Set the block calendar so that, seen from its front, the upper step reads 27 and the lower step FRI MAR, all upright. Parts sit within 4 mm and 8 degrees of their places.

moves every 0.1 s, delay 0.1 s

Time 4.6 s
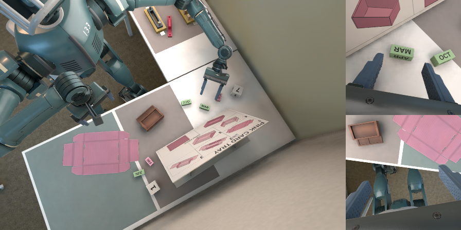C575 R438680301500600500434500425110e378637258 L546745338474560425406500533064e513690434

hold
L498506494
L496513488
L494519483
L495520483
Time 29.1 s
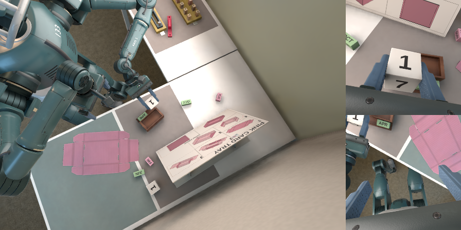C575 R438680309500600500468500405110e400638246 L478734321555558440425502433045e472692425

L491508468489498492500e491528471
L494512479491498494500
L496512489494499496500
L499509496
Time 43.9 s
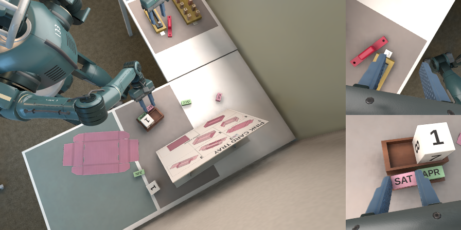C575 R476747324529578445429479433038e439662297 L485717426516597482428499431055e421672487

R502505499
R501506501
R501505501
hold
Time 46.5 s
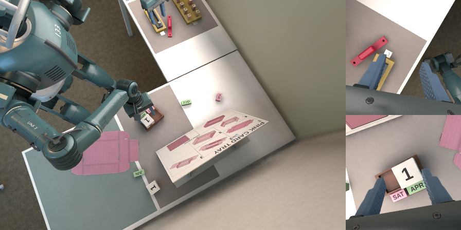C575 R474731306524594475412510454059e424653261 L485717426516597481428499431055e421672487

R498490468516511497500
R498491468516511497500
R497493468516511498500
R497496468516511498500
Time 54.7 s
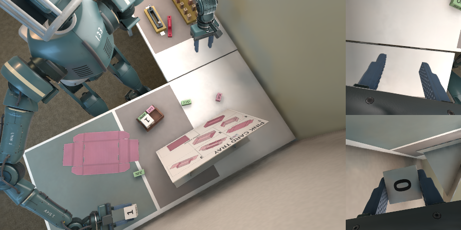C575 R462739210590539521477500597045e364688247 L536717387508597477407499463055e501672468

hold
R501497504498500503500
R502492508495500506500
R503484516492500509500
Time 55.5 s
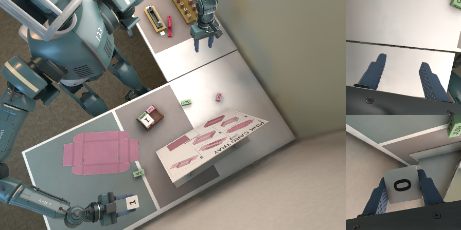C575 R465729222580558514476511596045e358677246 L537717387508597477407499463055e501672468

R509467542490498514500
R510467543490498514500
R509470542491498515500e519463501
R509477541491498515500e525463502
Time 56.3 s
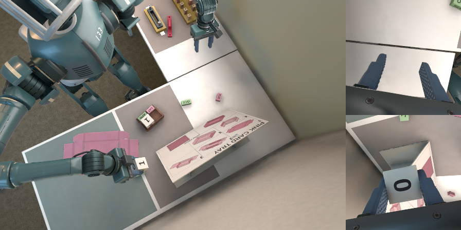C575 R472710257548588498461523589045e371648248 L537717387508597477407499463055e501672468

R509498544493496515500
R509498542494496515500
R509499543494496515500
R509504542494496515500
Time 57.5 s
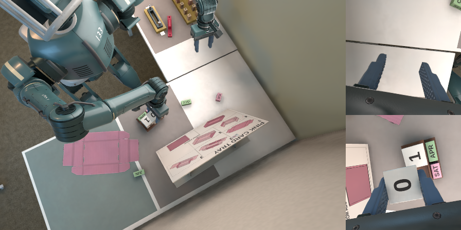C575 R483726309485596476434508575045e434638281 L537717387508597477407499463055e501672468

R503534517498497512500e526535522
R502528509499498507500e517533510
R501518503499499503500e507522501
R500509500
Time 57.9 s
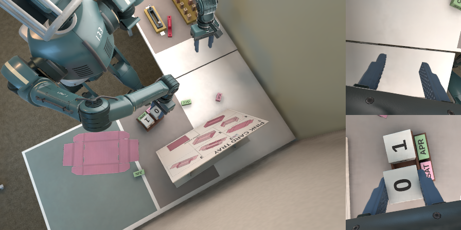C575 R484738315472592473431500573045e446652291 L537717387508597477407499463055e501672468

R500503500
hold
hold
R499500500
R497502499
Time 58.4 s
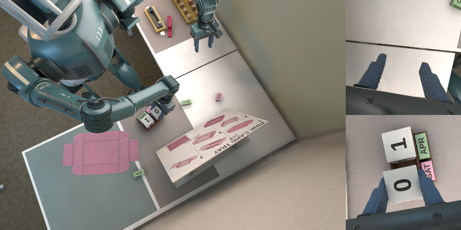C575 R484740315472592473431500572045e446655291 L537717387508597477407499463055e501672468

R496503498
R495503498
R495503498500501500500
R495503498
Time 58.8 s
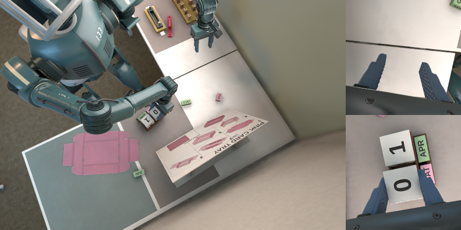C575 R482741315472592473431500572045e446655290 L537717387508597477407499463055e501672468

R497504499
R499505499
R500506500
R500506500
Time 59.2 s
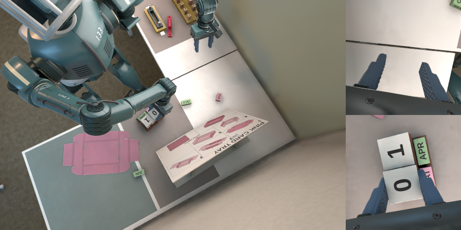C575 R481743314472592473432500573045e446656289 L537717387508597477407499463055e501672468

R500506501
R500505501e501508498
hold
hold
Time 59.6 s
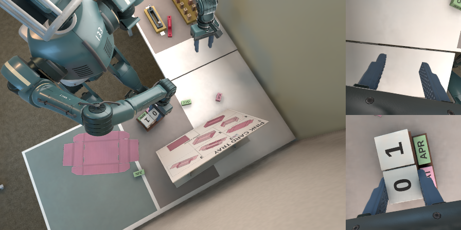C575 R481745314472592473431500573045e446658289 L537717387508597477407499463055e501672468

R500501500500500500510
hold
hold
hold
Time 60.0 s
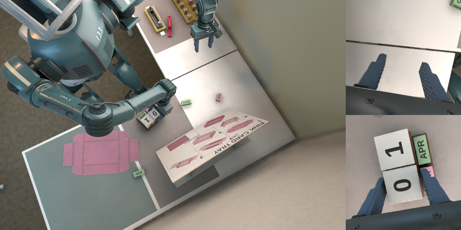C575 R481745314471592473432500573055e446659288 L537717387508597477407499463055e501672468

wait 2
R501494500
R502488501
R503478503
R504471505
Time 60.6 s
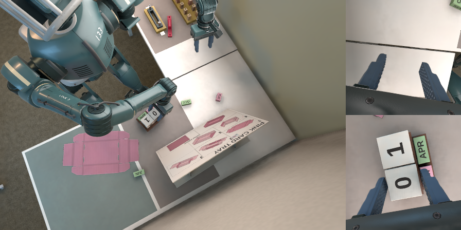C575 R482742315471592473431500573055e446657288 L537717387508597477407499463055e501672468

R505469510
R504473516500500500520
R503477527
R503479536
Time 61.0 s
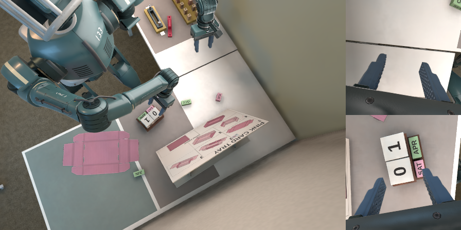C575 R483730320472592473431500573065e445652290 L537717387508597477407499463055e501672468

R503482540
R502483538
R501488529
R501493518
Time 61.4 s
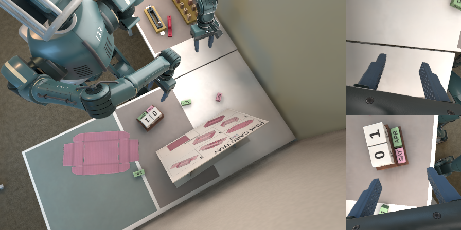C575 R484723336472592473431500573075e448649300 L537717387508597477407499463055e501672468

R500497507
R500499502
hold
R500500500
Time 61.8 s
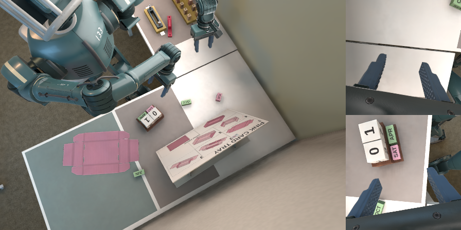C575 R484721339472592473431500573075e449649304 L537717387508597477407499463055e501672468

hold
hold
hold
hold
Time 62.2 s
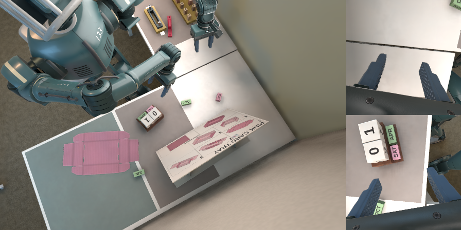C575 R484721339472592473431500573075e449649304 L537717387508597477407499463055e501672468

hold
hold
hold
hold
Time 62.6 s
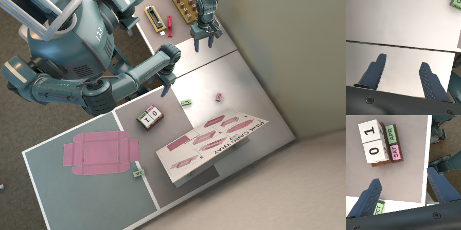C575 R484721339472592473431500573075e449649304 L537717387508597477407499463055e501672468

done
